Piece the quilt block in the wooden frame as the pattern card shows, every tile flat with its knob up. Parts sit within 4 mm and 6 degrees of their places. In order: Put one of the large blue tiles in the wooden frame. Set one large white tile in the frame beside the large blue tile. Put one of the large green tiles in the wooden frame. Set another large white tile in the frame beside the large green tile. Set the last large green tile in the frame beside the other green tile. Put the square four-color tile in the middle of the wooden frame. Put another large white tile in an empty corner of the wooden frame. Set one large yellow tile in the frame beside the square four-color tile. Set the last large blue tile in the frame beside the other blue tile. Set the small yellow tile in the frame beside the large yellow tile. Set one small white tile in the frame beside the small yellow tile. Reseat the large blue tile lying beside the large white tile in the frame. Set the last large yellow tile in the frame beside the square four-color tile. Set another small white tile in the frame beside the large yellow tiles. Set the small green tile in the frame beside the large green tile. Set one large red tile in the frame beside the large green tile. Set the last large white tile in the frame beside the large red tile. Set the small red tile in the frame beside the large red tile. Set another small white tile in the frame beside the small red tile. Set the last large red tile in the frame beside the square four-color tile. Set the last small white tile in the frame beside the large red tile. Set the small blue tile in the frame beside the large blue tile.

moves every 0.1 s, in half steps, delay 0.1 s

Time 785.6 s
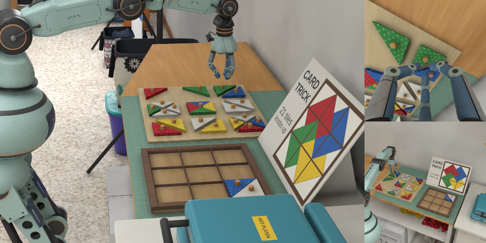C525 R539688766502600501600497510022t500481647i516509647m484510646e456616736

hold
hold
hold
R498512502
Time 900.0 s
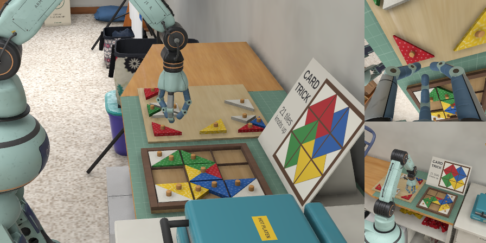C525 R495687677500600499578499438023t500481646i517510647m483510647e436562664

R476502618502500500500
R477504602
R483504580
R489506556
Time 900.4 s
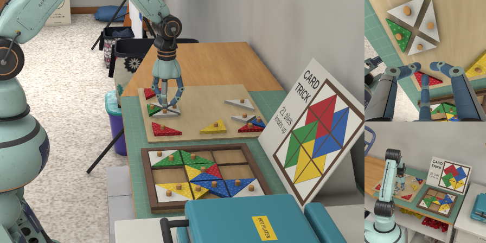C525 R489688703500600499578499438023t500481646i517510647m483510647e434564676

R494506534
R496508516
R498508504
R500508500
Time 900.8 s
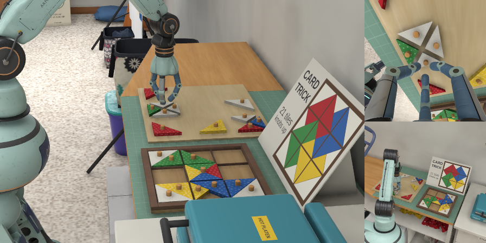C525 R488689711500600500578500438023t500481646i517510647m483510647e434566680

R502506498
R502504500
R500502500
hold
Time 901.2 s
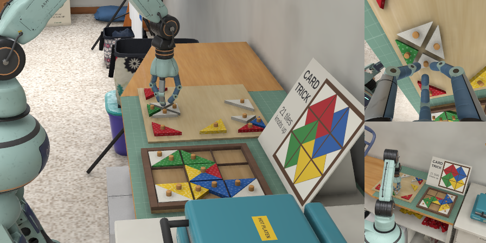C525 R488690711500600500578500438023t500481646i517510647m483510647e435566680

hold
hold
R500508496
R500518494
R502526494
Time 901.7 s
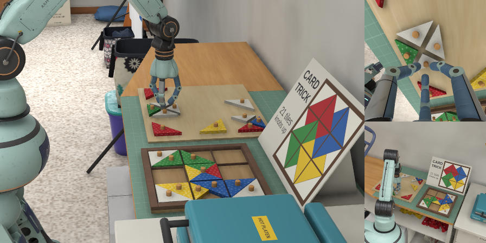C525 R488692711500600500578500438023t500481646i517510647m483510647e435567680

R502530496
R500526500
R498518500t500504500i496498500m505497500
hold
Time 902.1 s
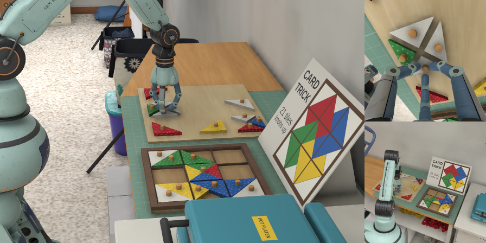C525 R488697710500600500578500438023t500481646i517510647m483510647e438570681

R500502500t500504500i496497500m505497500
Rt500504500i496497500m501500499
Rt500504500i495497500
Rt500501500i499500499m502499499
Rt500504498i493496496m508496497
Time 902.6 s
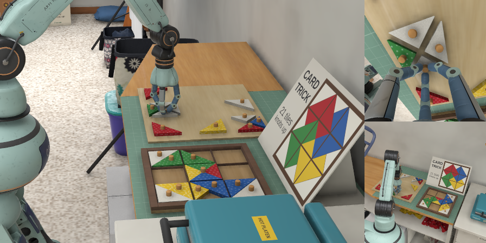C525 R488698710500600500578500438013t500486647i513507647m487508646e438570682

Rt500509495i488493492m514492493
Rt500507496i490493494m511494495
R500488500t500508495i489492493m510494494
R500474500t500509495i488492493m510494494
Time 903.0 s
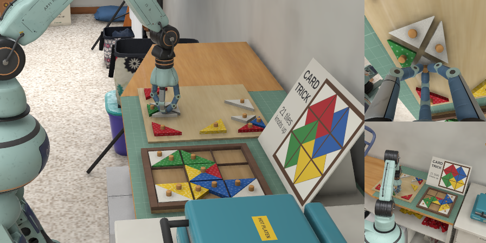C525 R488698710500600500578500438009t500487646i511507646m491505645e438570682

R502458496
R504448488
R508454468
R513468446
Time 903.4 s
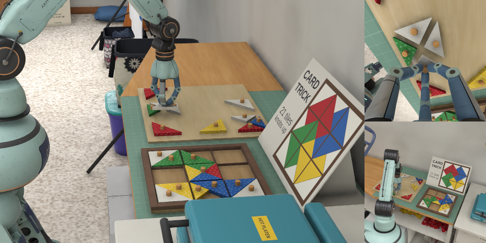C525 R488690709500600500578500438008t500487646i511507646m491505645e435566679

R523482420
R529494398i489491493
R532500384
R532500380
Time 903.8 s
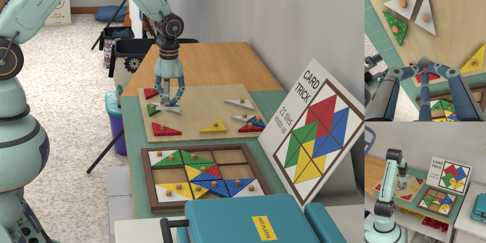C525 R492685693500600500579500438008t500487646i511507646m491505645e434562670

R532500380t500510495i488491493m511494494
R532500382t500511494i486490491m512493492
R532500380t500513493i485489490m514492491
R532500380i484488489m515491490
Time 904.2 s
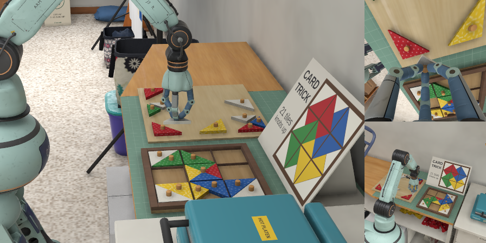C525 R499685666500600501578501438008t500487646i512506646m491505645e437563658

R532500380t500512494i486489490m513493492
R532500378498498500500t500513493i484488489m514492491
R532500382
R532500380t500511494i487490491m511493493
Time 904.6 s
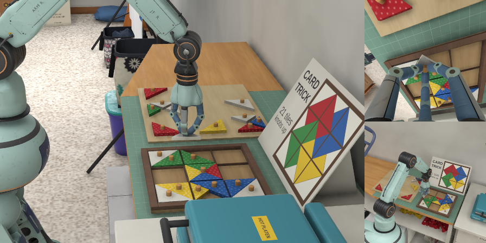C525 R506685640500600501579501439008t500487646i512506646m492505645e441566646

R532500380t500513493i485489490m513492492
R532502380i484488489m514492491
R530502382
R531502386t500512494i486489491m512493493
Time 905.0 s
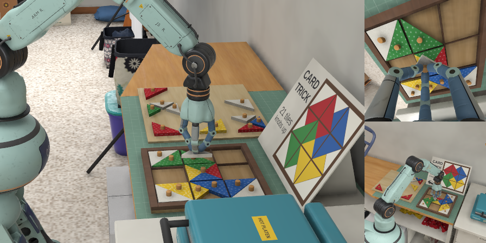C525 R513685613500600501579501439008t500487645i512506646m492505645e446573634

R529504390t500511495i488490492m510494494
R527508402t500512494i486489491m512493493
R521512426t500514493i484488489m514491491
R515518446
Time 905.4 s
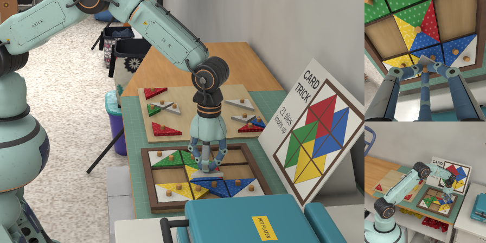C525 R520686589500600501579501439008t500487646i512506646m492505645e450583622

R508524470
R504526486t501510495i490491493m508495495
R502520496t501510495
R500512500t501510495
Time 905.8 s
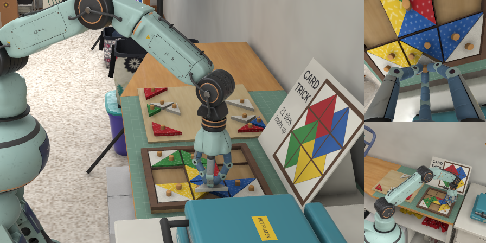C525 R522691581500600500579500439008t500487646i512505646m492505645e452590617

R500506502t501510495
R500504500
R500502500
hold
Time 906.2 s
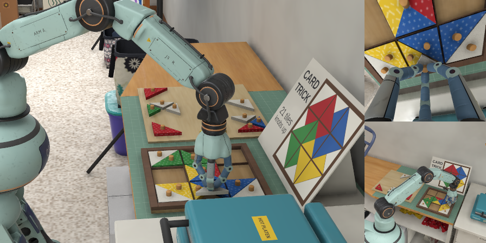C525 R522692581500600500579500439008t500487646i512505646m491505645e453591617

hold
R502502498500498500500
R504504498500494500500
R502506498
R500506500
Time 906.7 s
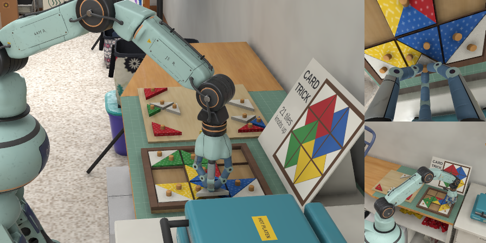C525 R522693581500600500580500440008t500487646i512505646m491505645e453592616

R500508500
R500510500
R500512500t501510495m507495496
R500512500
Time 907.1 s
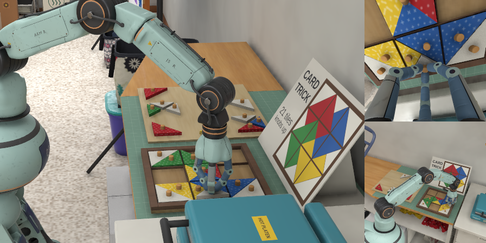C525 R522695581500600500581500441008t500487646i512505646m491505645e454593616

R500512500
R500510500
hold
Rt501511494
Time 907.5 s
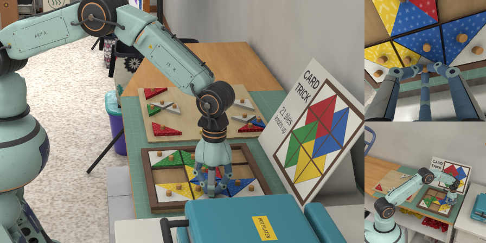C525 R522697581500600500581500441009t500487646i512505646m491505645e454594616

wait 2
R500500500t500505498i494495497m504497498
R500498500t500500501i499500500m500499500
Rt500498500i502501500m498501500
R500496500t500496500i504502500m496502500
R500488500
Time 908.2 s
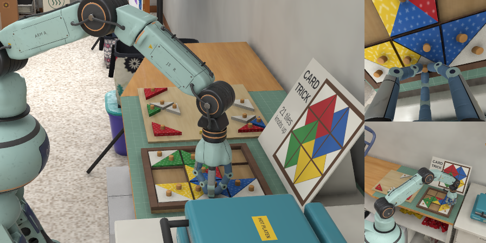C525 R522697581500600500581500441011t500485647i513507646m490505646e454594616

R500478500
R504466502i501501500m497502500
R510456508t500499500i501501500m497502501
R524462520i501501500m497502501
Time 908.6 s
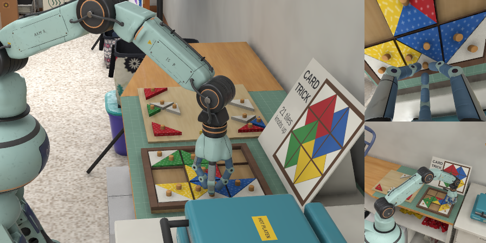C525 R522692581500600500581500441018t500482646i516508646m487507645e453592617

R540472531t500499500i501501500
R551488543
R557498547m499501500
R551504541
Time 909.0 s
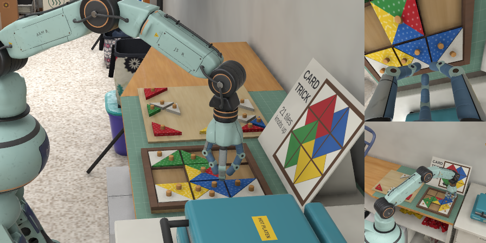C525 R530686588500600500581500441021t500481646i517509646m484509646e456594620

R538506532i500501500
R524506520
R512508510
R504508504
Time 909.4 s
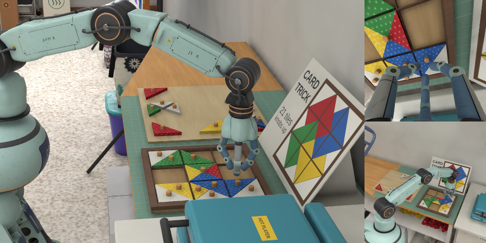C525 R539687595500600500581500441022t500481646i517510646m484510646e460602623

R502508500
R500506500
R500504500
R500502500
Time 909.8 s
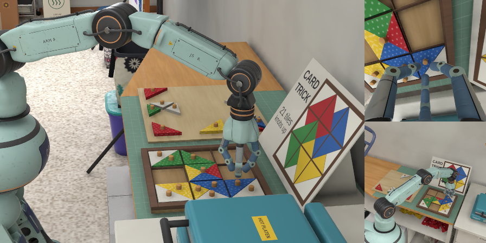C525 R540689595500600500581500441023t500481646i517510646m484510646e461603623

hold
hold
hold
R500508502
R500516502
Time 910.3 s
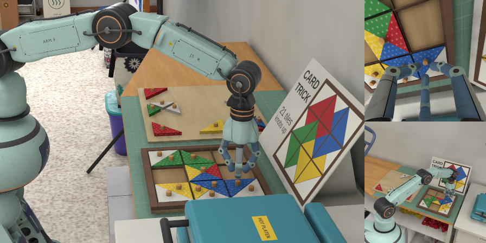C525 R540689595500600500581500441023t500481646i517510646m484510646e461603623

R500524502
R500528502
R500526502
R500516500
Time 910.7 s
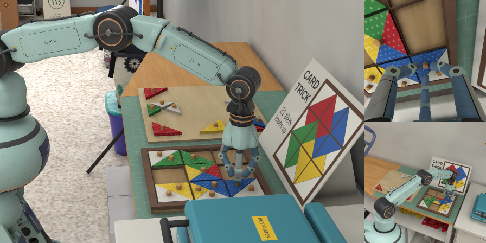C525 R540694596500600500581500441023t500481646i517510646m484510646e462605623

R500508500
hold
hold
Rt500504500i496498500m504498500
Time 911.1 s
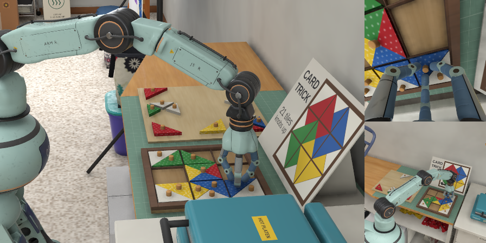C525 R540696596500600500581500441023t500481646i517510646m484510646e462607623

hold
Rt500504500
Rt500504500i496498500m504498500
Rt500504500i496498500m504498500
Rt500504500i496498500m504498500
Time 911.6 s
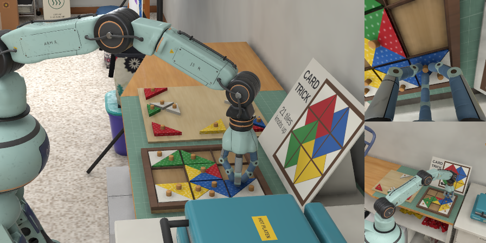C525 R540696596500600500581500441014t500486646i513508646m487508646e462607623

Rt500502500i496497500m499500500
Rt500504497i494496496m507496496
Rt500509495i487493492m514492492
Rt500510494i487493491m515492491
R500498500i488493493m513492492
R500488500t500509496
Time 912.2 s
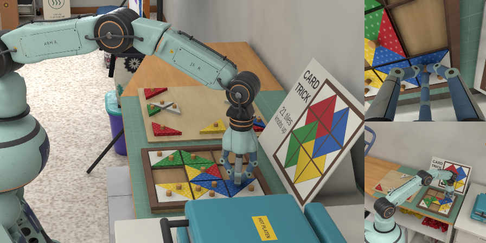C525 R540696596500600500581500441007t500489645i510506646m489506646e462607623

R500476500t500504498i493496496m508496496
R500464500t500503499i495498497m506497497
R498458500
R500466498500500502500
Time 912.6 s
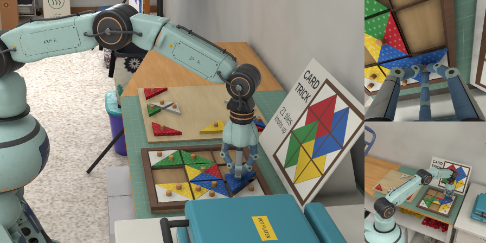C525 R540690596500600500581500441008t500488646i511506646m489506646e461604623

R500478498502500504500
R502500498
R502514498
R500522500500500502500
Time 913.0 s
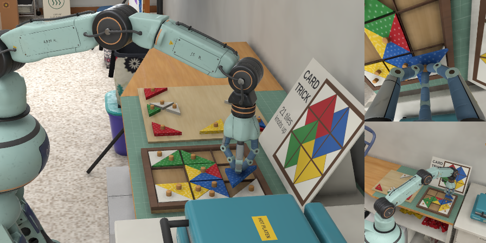C525 R540687595498600501581502441009t500488646i511506646m489506646e461604623

R500526500
R500520500
R500510500
R500506500
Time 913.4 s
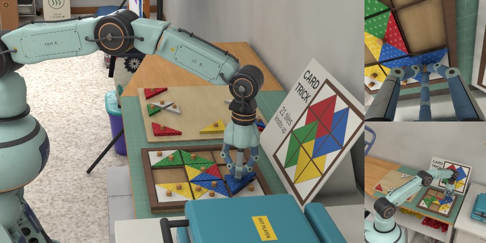C525 R540692595497600501581503441009t500488646i511506646m489506646e462608623

R500504500
R500502500
hold
hold
R500504500
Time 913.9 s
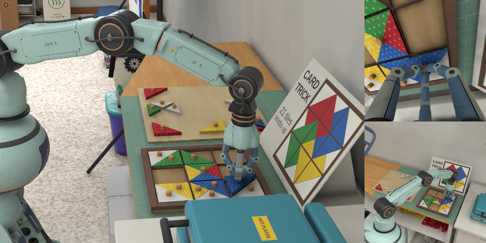C525 R540693595498600501581503441009t500488646i511506646m489506646e462608623

R502510498
R502512498
R500512498
R500512500
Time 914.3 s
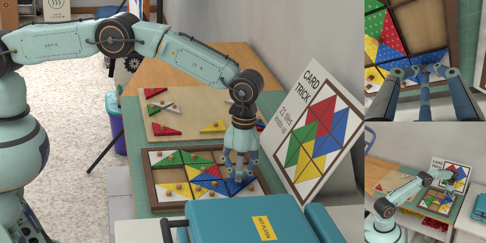C525 R540694595497600501581503441009t500488646i511506646m489506646e462609623

R500512500
R500510500
R500510500
Rt500505497
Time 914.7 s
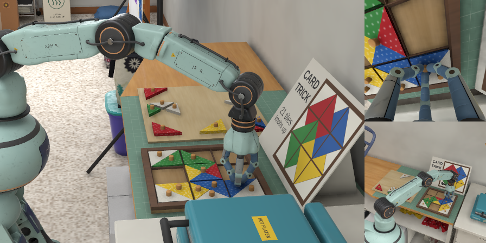C525 R540696595498600501581502441009t500488646i511506646m489506646e463610622

Rt500506497i493497497m507495496
Rt500507496i492496496m508495495
Ri491496496m510494495
Rt500508496i490495495m511494494
R500504500t500509496i489495494m512493494
R498500500t500510495i488494493m513493493
R498500500i487493493m513492492
hold
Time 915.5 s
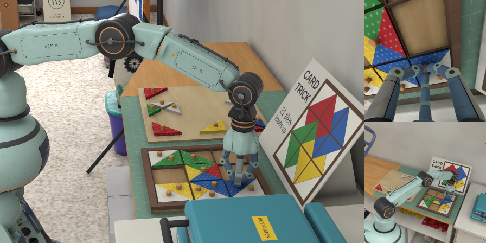C525 R540696595498600501581502441007t500489645i510506646m490506646e463610622

R498504500t500506497i491496495m509494495
R498508500t500503499i495498498m505496498
hold
R500508500
Rt500505498i492496496m507495496
Rt500506497i491496496m509495495
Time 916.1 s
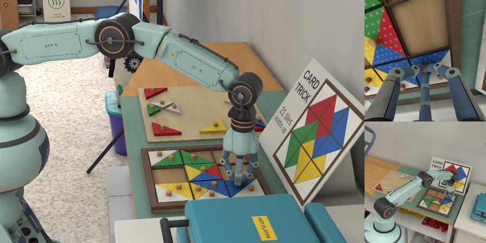C525 R540696595498600501581502441009t500488646i511506646m489506646e463610622

Rt500507497i490495495m510494495
R498500500t500508496i489495494m510494494
R498492500i488494494m511493494
R500486500t500508496i488494493m512492493
R500482500t500505497i492496496m508495495
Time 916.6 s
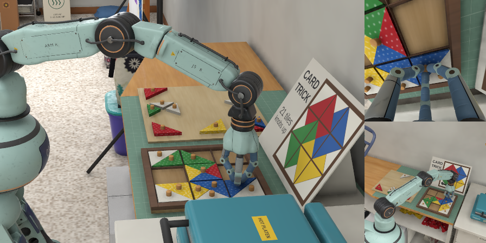C525 R539695595498600501581503441007t500489645i510506646m489506646e462609623

R500484500t500503499i495498498m506497497
R500490500
R500494500
hold
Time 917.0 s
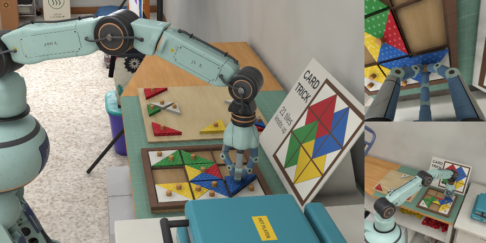C525 R540692595498600501581502441008t500488646i511506646m489506646e462608623

hold
hold
R502504500
R502508500
R500512500500498500500
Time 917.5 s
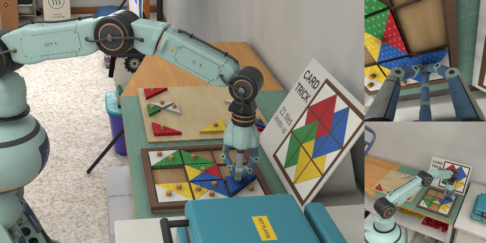C525 R540693595498600501581503441008t500488646i511506646m489506646e462608623

R500512500
R500512500
R502514500t500505497m506498497
R502514498
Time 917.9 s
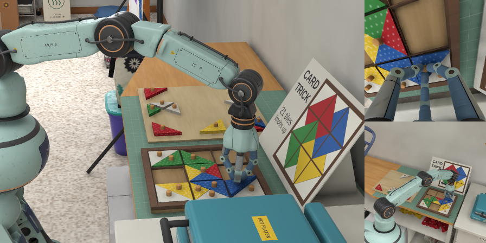C525 R539695595498600501581502442008t500488646i510505646m489505646e462609623

R502514498
R500506500t500504498i494497497
hold
hold
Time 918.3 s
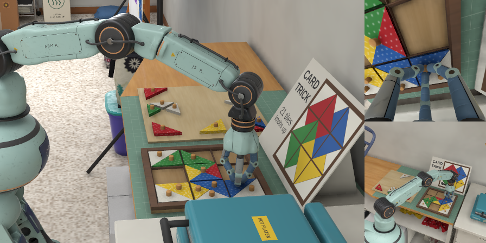C525 R540696595498600501581502442008t500489645i510506646m489506646e463610622

Rt500503499i496498498m505498498
R500504500t500501499i499499499m502499499
Rt500499500i501501500m499501500
R500502500t500497500i503502500m497502500
R500494500t500495500i504503500m496503500
R500484500m496502500
R500470504i503502500
R498464512t500498501
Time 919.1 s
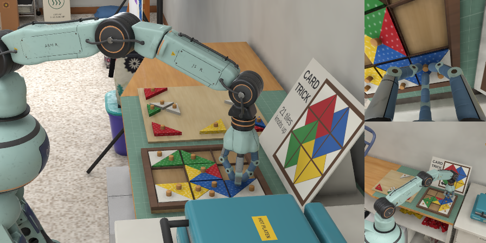C525 R540695595498600501581503442017t500484645i514509646m486509646e462609623

R496470532t500498501m499501501
R493478554t500498501i501500501m499501501
R489486582
R487494604
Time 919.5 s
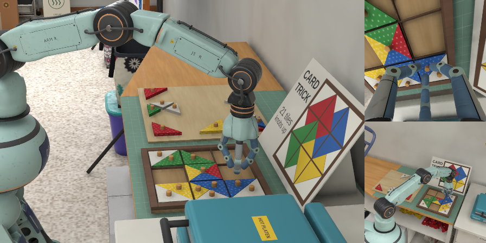C525 R539688602498600501581502442021t500482646i516510646m484510647e461601627

R485500614500500498500t500499500
R486500620
R484498620
R484498622
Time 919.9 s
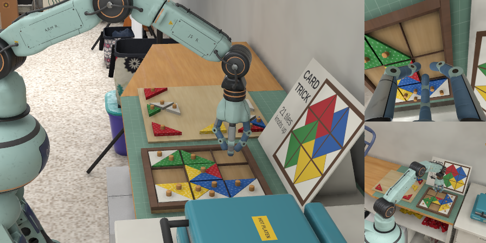C525 R536688626499600500581501442023t500481646i517510647m484510647e459590639

R484500622
R486500620500500498500
R486500624
R484500618
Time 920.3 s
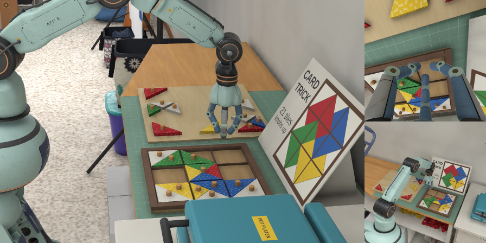C525 R533688653499600500581500442023t500481646i517510647m484510647e456585653

R485500612
R487500598
R489504578
R493506552
